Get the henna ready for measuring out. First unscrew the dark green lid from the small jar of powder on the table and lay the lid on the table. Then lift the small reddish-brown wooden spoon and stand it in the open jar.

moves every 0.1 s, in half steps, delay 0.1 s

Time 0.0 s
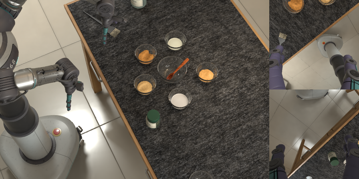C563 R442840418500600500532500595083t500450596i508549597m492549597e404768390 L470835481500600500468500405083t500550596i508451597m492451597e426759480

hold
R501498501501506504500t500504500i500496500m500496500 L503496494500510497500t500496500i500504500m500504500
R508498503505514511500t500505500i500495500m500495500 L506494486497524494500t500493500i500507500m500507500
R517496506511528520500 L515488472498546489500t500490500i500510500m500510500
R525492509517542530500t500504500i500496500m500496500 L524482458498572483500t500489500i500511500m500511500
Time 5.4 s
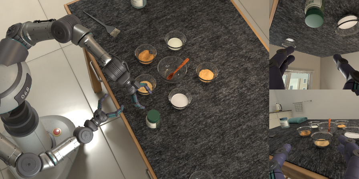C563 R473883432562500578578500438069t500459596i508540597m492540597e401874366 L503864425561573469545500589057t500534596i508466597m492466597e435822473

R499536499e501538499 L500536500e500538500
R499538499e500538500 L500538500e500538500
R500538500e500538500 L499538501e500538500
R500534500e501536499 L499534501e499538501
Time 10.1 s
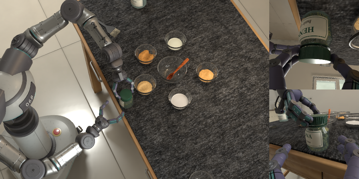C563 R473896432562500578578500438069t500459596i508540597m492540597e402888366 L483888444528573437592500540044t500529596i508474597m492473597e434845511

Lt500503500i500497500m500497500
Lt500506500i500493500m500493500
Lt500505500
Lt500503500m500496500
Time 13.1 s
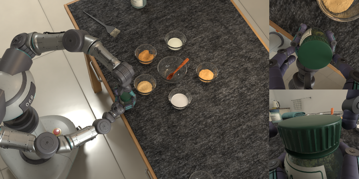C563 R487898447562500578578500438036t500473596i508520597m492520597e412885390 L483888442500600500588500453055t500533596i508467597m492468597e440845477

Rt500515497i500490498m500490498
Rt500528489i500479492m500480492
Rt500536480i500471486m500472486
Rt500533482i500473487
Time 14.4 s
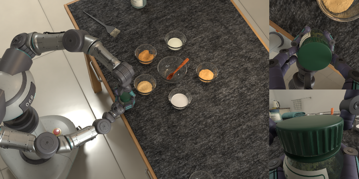C563 R487898447562500578578499438025t500479594i508516595m492516595e412885390 L483888442500600500588500453042t500527596i508474597m492474597e440845477

Lt500502500i500498500m500498500
Lt500485497i500511498m500512498
Lt500470489i500523494m500523494
Lt500461479i500531488m500531488
Lt500463480
Lt500463480i500532488m500531488
hold
Lm500531487
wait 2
L500498503500490500500
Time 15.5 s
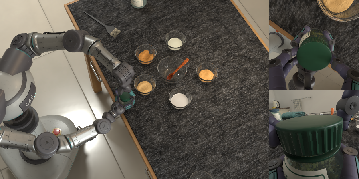C563 R487898447562500578578499438025t500479594i508516595m492516595e412885390 L483888442500600500588500452038t500525595i508475596m492476596e440845477

L500498503500482500500
L500500500500478500500
L500500500501478499500
L501498501500480500500
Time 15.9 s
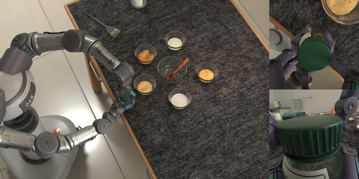C563 R487898447562500579579499438025t500479594i508515595m492515594e412885390 L483888442500600500593500463039t500525595i508475596m492476596e439844477

Ri500477489m500477490 L500498503499480499500
L500500503499478499500
L501498501500476500500
L501498499500476500500
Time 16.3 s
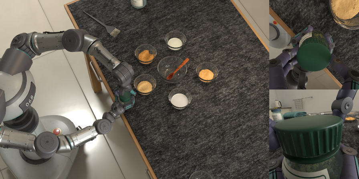C563 R487898447561500579579499439025t500479593i508514595m492514594e412885390 L483888443500600500597500475039t500525595i508475596m492475596e439844477

L500498500500476500500
L500498500500474500500
L500498500499472499500
L500498500499470499500
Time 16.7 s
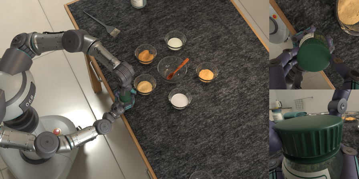C563 R487898447560500580580500440024t500478593i508514594m492514594e412885390 L483888442500600500599500490039t500525595i508476596m492474596e439844477

Ri500480491m500480491 L500498500500466500500m500534486
L501498499501462499500e501504499
L501498499500458497500
L503500500499454499500
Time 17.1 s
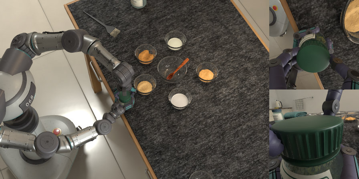C563 R487898447560500580580500440023t500478593i508512594m492512594e412885390 L483888442500600500599500511039t500525595i508476596m492474597e439844477

L503500500500452500500
L501500499500466500500
hold
hold
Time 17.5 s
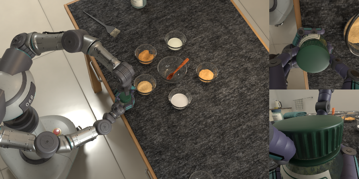C563 R487898447561500579579500439023t500478593i508512594m492512594e412885390 L483888442499600500594501535038t500524595i508476596m492474597e439843476

Rt500525491i500485494m500485494
Rt500509499i500495499m500495499
Rt500500499i500500501m500500501
Rt500500499i500499500m500499500
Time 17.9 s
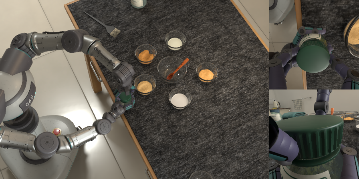C563 R487898447562500578578500438026t500477594i508514594m492514594e412885390 L483888443500600500593500537038t500524595i508476596m492474597e439843476

Rt500501499i500499499m500500499
Rt500501500i500500499m500500499
hold
R496500498
R493500496t500502500 L500500500499496499500
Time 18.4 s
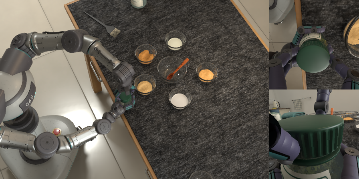C563 R487898447562500578578500438031t500474594i508516594m492516594e412885389 L483888443500600500593500537038t500524595i508476596m492474597e439843476

R492500494 L500500500500474500500
R490500493 L500500500501450499500
Rt500502500 L500500500501424499500t500465482i500531487m500535485
Ri500496499 L500500500501402499500
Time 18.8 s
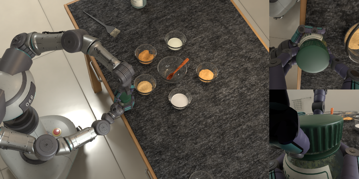C563 R486898446562500578578500438033t500475594i508519595m492518595e411886387 L483888442500600500580501560038t500524595i508475596m492473596e439842476

Ri500495499m500495499 L501500501501394499500
Ri500494499 L501500501501392499500
Rt500502499i500493498m500494498 L500500500501392499500
Rm500494498 L500500500501392499500
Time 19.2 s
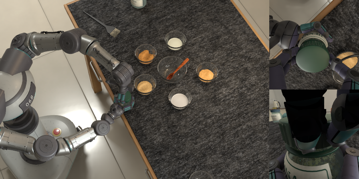C563 R486898446562500578578500438032t500475594i508519595m492518595e411886387 L482887442500600500515500599038t500524595i508475596m492474596e437840474

Rt500503499i500492498m500494498 L500500500500392500500
Ri500492497m500494498 L500500500500392500500e497498494
Ri500492497m500493498 L500502500501392499500
Ri500491497 L501502499501392499500
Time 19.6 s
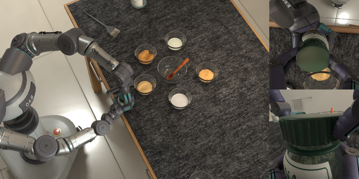C563 R486898446562500578578500438031t500475593i508518595m492517595e411886387 L482887442500600499440500580038t500524595i508476596m492474597e436839473

L503500500500392500500
Ri500491497 L503500500500392500500
L503500500500392500500
Rt500504500m500493498 L503500500500392500500
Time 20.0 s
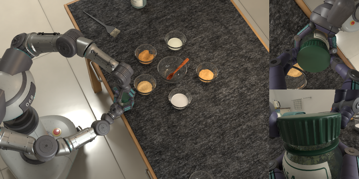C563 R486898446562500578578499438031t500474593i508517595m492516595e411886387 L482887441500600500401500512038t500525595i508476596m492475597e435839470

Ri500491496m500493497 L504500502500392500500
L504500502501392499500
Rt500505500 L503500500501394499500
Ri500491496 L503500500501394499500t500463480i500529488m500532486
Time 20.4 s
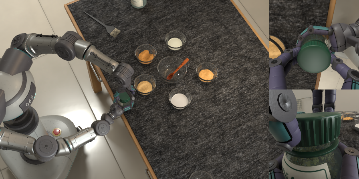C563 R486898446562500578578499438031t500474593i508516594m492516594e411886387 L483887441500600500422500437038t500526595i508477596m492475596e434838467

L504500502500392500500e497502497
L503500503500394500500
L503500503501406499500
Rt500505499 L501500501501420499500
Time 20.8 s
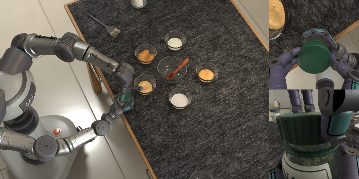C563 R486898446562500578578500438030t500474594i508516594m492515594e411886387 L483887442500600500488499401038t500525595i508477596m492475596e433839465

Rt500506499i500490496 L501500501500438500500
L501500501500456500500
L500496500501478499500
L500494500501492499500
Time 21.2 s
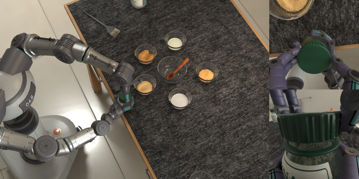C563 R486898446562500578578500438030t500475593i508516594m492515594e411886387 L483887442500600500529500404038t500525595i508477596m492475596e433838464

L501492501
L501490501
hold
hold
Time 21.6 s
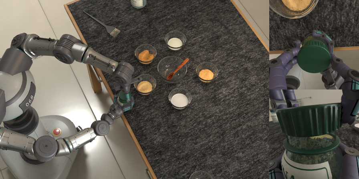C563 R486898446562500578578500438029t500475593i508516594m492515594e411886387 L484885442500600500531500405038t500525595i508477596m492475596e433838464

Rt500506500i500489496m500494498
hold
hold
hold
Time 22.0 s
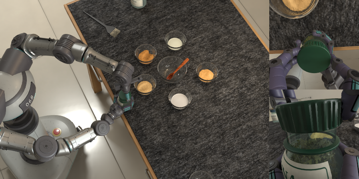C563 R486898446562500578578500438030t500475594i508516594m492515594e411886387 L484885442500600500531500405038t500525595i508477596m492475596e433838464

Rm500494499 L499492501
L497486508500502500500
Ri500489496 L494484525500506500500
Rt500506499i500490496 L487486545500508500500t500468487i500524491m500528489
